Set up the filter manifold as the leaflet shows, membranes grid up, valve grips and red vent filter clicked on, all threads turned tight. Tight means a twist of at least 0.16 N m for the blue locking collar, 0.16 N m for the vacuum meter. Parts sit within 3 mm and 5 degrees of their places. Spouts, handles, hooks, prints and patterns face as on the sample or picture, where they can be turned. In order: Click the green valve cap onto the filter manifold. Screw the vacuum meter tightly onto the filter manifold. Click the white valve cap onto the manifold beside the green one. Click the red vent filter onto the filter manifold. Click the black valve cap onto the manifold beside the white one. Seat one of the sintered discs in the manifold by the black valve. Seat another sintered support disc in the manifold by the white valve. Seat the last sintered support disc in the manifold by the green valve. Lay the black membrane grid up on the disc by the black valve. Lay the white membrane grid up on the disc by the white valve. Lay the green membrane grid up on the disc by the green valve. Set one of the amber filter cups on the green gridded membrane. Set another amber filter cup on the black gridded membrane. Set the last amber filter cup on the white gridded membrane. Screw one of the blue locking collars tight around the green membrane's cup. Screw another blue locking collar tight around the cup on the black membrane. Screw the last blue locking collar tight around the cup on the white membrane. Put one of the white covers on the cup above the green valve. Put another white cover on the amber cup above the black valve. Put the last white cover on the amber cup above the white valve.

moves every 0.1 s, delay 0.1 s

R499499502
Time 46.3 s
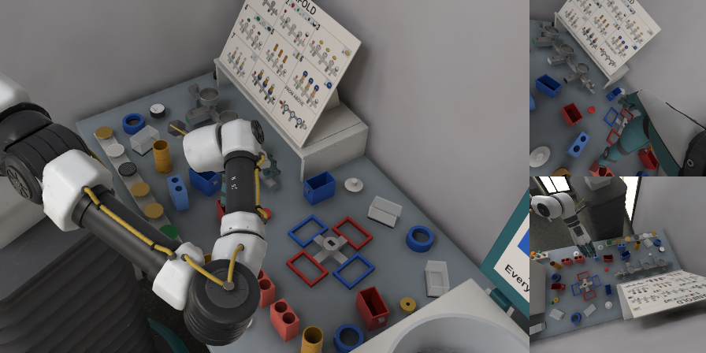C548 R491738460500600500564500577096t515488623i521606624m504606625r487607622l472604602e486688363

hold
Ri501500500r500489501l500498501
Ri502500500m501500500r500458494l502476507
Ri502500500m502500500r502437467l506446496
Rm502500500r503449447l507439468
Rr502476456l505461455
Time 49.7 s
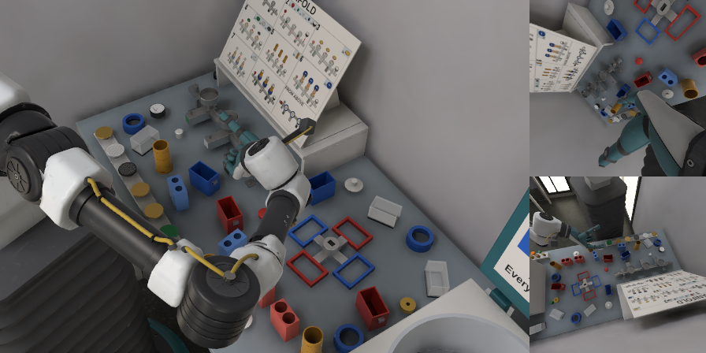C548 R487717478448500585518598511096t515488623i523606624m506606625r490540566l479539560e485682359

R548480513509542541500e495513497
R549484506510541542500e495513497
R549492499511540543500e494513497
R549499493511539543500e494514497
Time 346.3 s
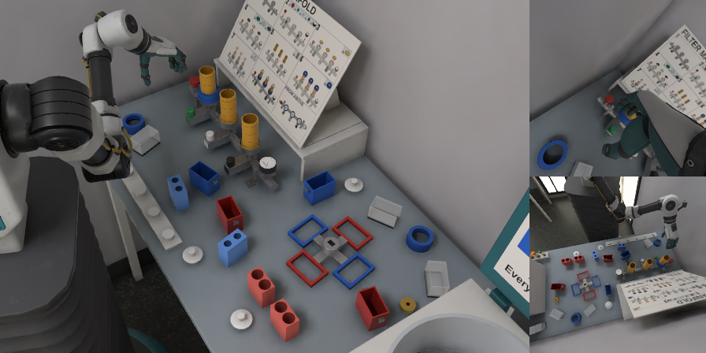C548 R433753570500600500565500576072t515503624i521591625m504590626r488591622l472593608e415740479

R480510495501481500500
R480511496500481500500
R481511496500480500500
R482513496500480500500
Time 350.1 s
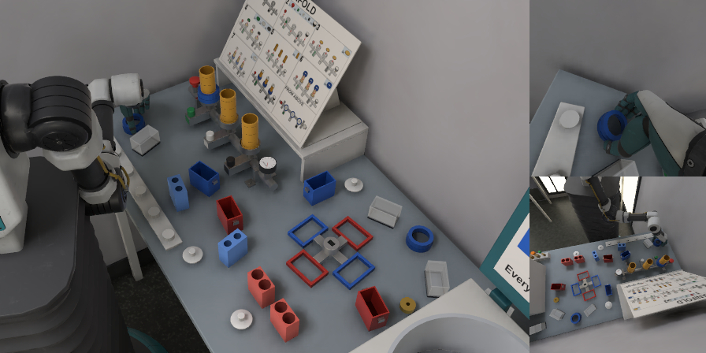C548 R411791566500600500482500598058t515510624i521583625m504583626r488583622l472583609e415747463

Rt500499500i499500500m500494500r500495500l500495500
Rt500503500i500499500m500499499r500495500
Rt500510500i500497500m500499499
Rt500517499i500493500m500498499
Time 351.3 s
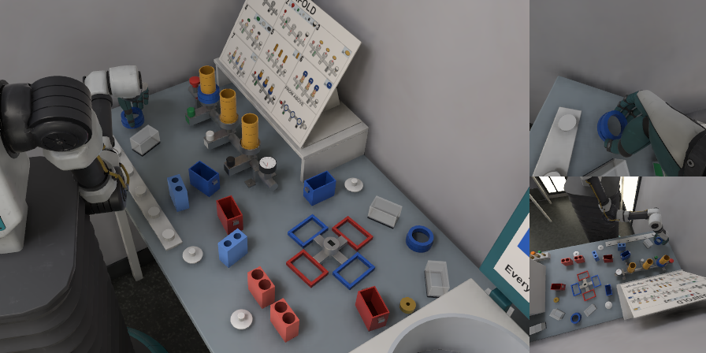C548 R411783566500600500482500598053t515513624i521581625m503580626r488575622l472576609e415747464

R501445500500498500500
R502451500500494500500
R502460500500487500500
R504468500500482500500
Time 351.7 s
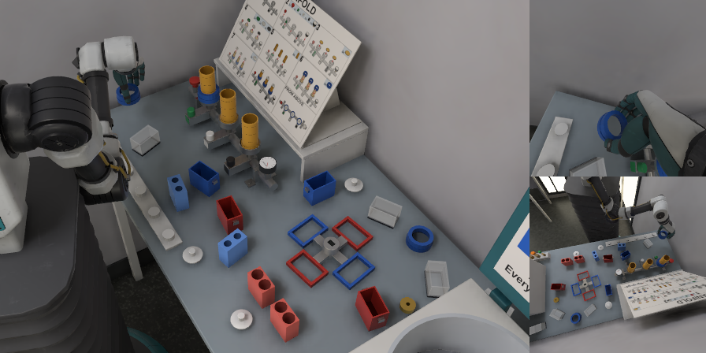C548 R411762566500600501479500598053t515513624i521581625m503580626r488575622l472576609e416744470

R506470501500481500500
R507471501499481500500
R509471501499481500500
R511473501500481500500
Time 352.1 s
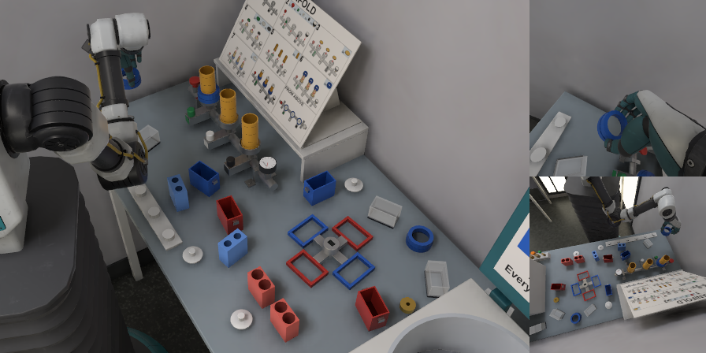C548 R414749566501600500454500589053t515513624i521581625m503580626r488575622l472576609e426740477

R514476502500482500500
R514482501500486501500
R512487501500490501500
R507492500500494500500
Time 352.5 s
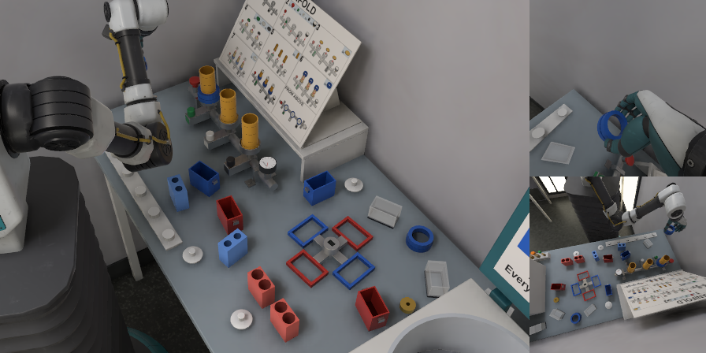C548 R419740567501600500434500575053t515513624i521581625m503580626r488575622l472576609e439733484

hold
hold
hold
hold
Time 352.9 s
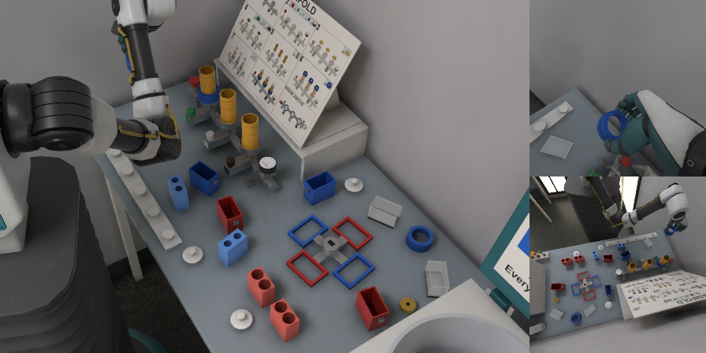C548 R421739568501600500430500571053t515513624i521581625m503580626r488575622l472576609e442731485

hold
R499499499
R499500499
hold
hold
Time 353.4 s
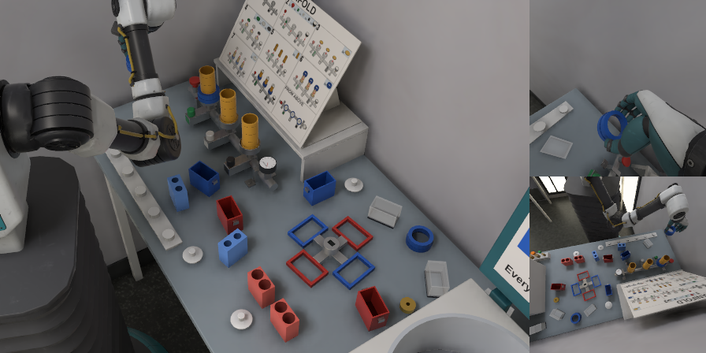C548 R421739568501600500430500571053t515513624i521581625m503580626r488575622l472576609e442732485

hold
B499498496
B495492483
B488485466
B482478450
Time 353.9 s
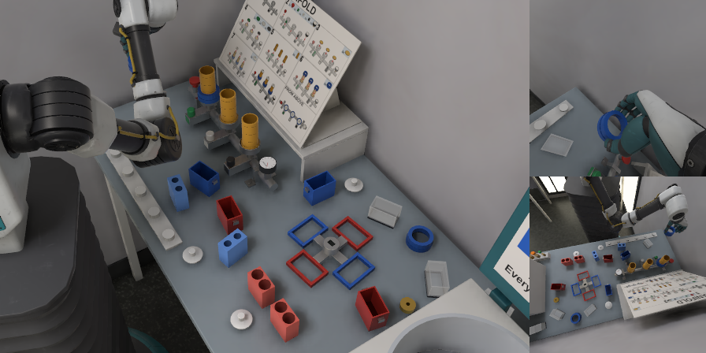C548 R424739567501600500431501572053t515513624i521581625m503580626r488575622l472576609e444732483

B478473438
B477471434
B477471434
B480474441
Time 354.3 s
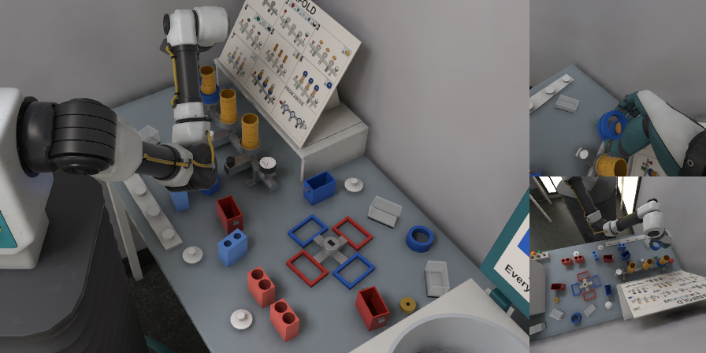C548 R460739548501600500444500583053t515513624i521581625m503580626r488575622l472576609e465732462

B484479453
B490486469
B495494486
hold
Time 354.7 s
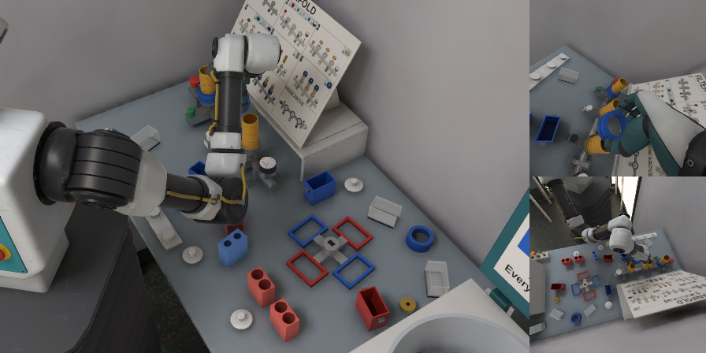C548 R487739528500600500457500590053t515513624i521581625m503580626r488575622l472576609e478732444

R498499503
hold
hold
hold
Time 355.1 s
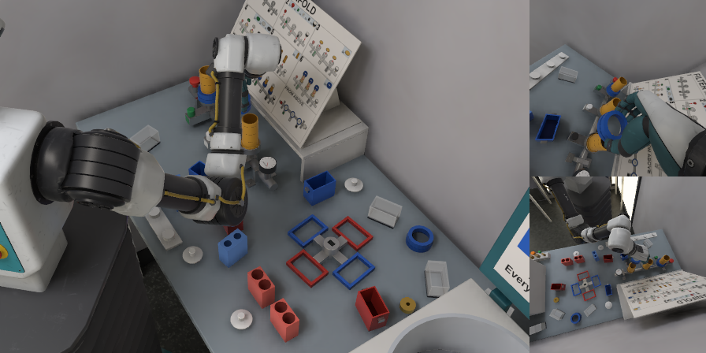C548 R486739529501600500457501590053t515513624i521581625m503580626r488575622l472576609e478732444

hold
hold
hold
hold
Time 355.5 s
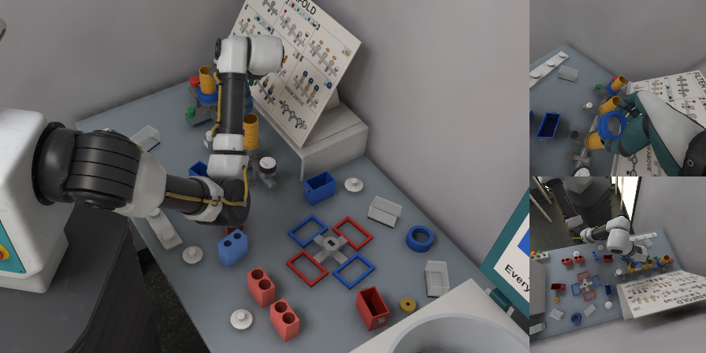C548 R487739528500600500457500590053t515513624i521581625m503580626r488575622l472576609e479732443

Rt500514498m501494499
R500498499500499500500
R501498498500496500500
R502497498500492500500
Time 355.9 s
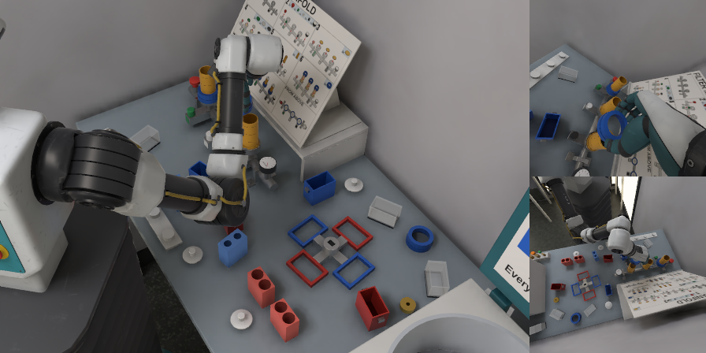C548 R487739529500600500457501590053t515512624i521581625m504580626r488575622l472576609e479731444

R504497498500488500500
R506497499500485500500
R507498498500483500500
R506499498501482501500
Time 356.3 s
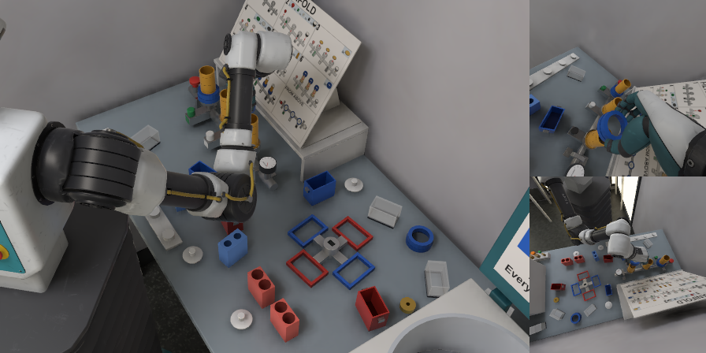C548 R489739528501600499443501582053t515512624i521581625m504580626r488575622l472576609e483728445

R505501498501482501500
R504505498500486500500
R503510498500492500500
R501511499
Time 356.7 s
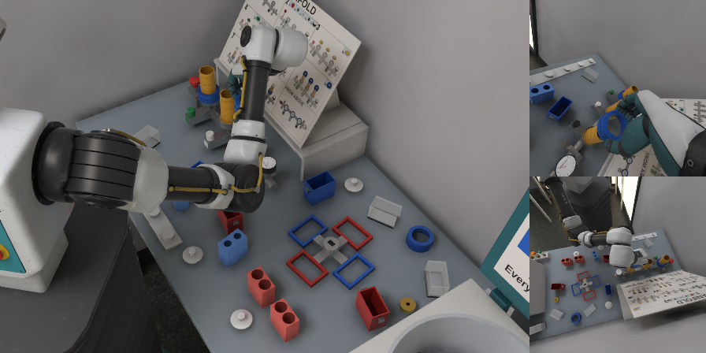C548 R492740528500600500425500566053t515512624i521581625m504580626r488575622l472576609e486724447

R500508499
R499503499
R499501499
hold
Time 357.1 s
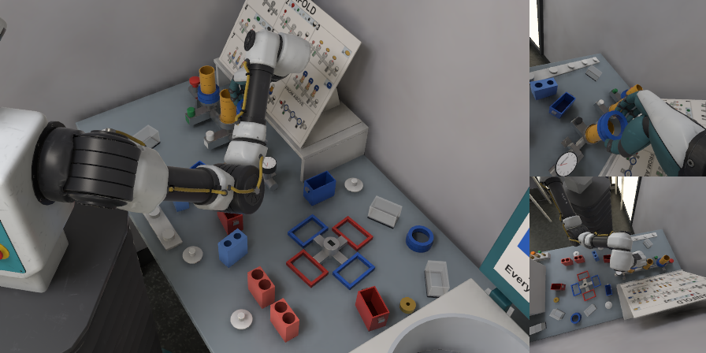C548 R493744528500600500423500564053t515512624i521581625m504580626r488575622l472576609e486725446

hold
hold
hold
R498498499
R498497499
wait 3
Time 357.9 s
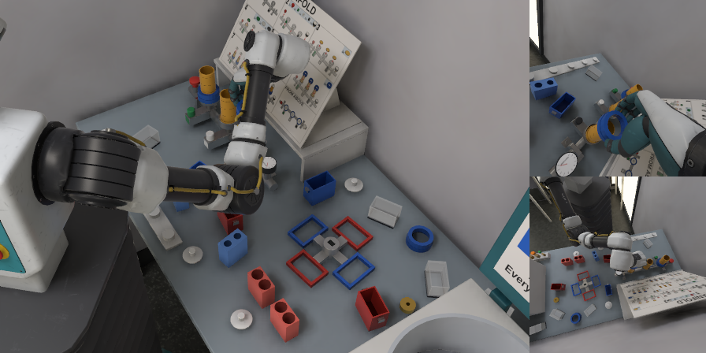C548 R492744528500600500423500564053t515512624i521581625m504580626r488575622l472576609e486725446

R499502499500500499500
R499505499
R498509499
R499511500
R499511500
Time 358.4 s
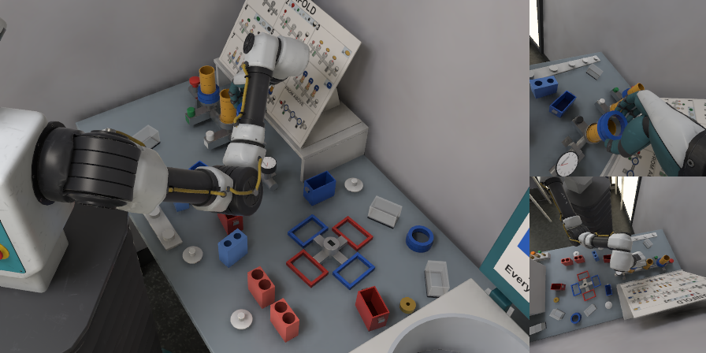C548 R492747528500600500423500564053t515512624i521581625m504580626r488575622l472576609e485726446

R499509499
R499508499
R499507499
R499506499
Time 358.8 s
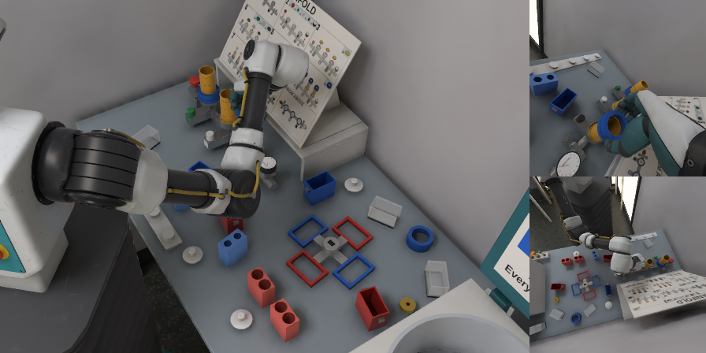C548 R493752528500600500423500564053t515512624i521581625m504580626r488575622l472576609e484727445

R499506499
R499508499
R498511499t502515498
R498515499
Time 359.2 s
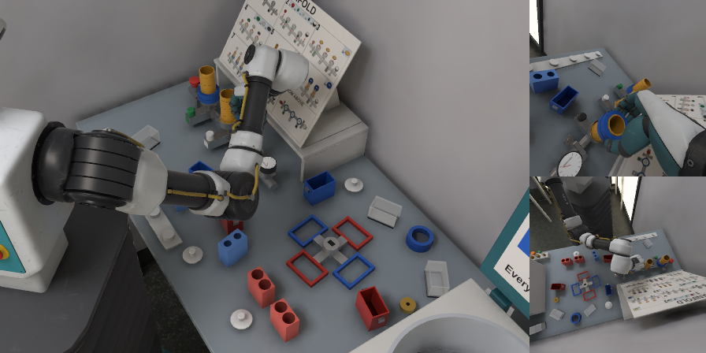C548 R493755528500600500423500564053t515512624i521581625m504580626r488575622l472576609e483728444

R499518499
R499518499
R499517499
R499512499
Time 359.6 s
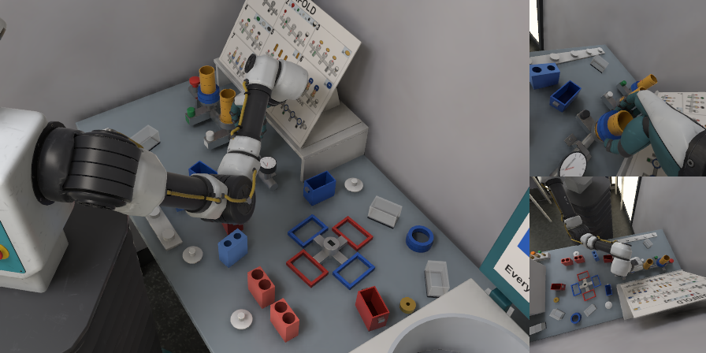C548 R493763528500600500423500564053t516513624i521581625m504580626r488575622l472576609e481730444

R499508499
R499505499
R499503500t500514498
R499501500
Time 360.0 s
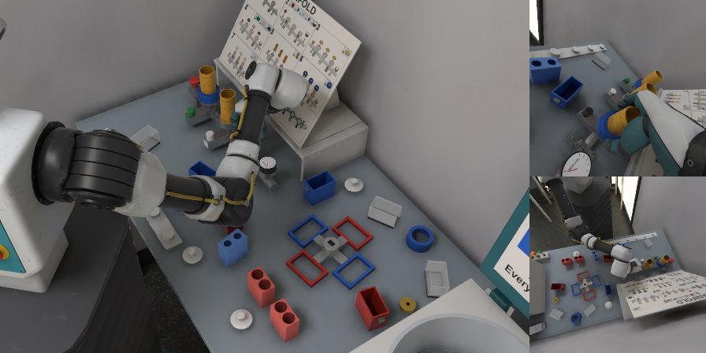C548 R493768528500600500423500564053t516513624i521581625m504580626r488575622l472576609e480731443

R499500499
hold
hold
R499500499499505500500t500518498i499489499
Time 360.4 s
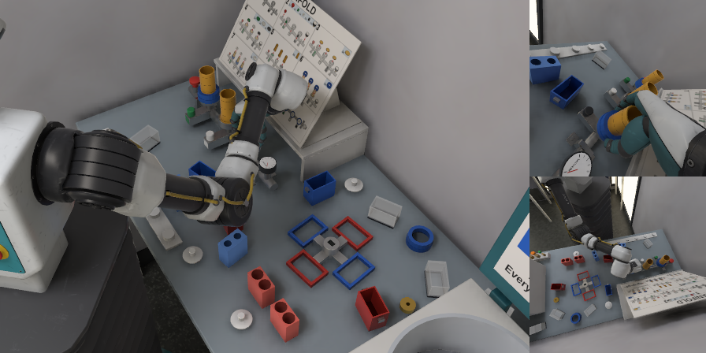C548 R493768528500600500423500564053t516513624i521581626m504580626r488575622l472576609e480731443

R499499499499514500500t500519498m501493499
R499500499500532499500
R499500499500548499500
R499500499500555499500i499488498
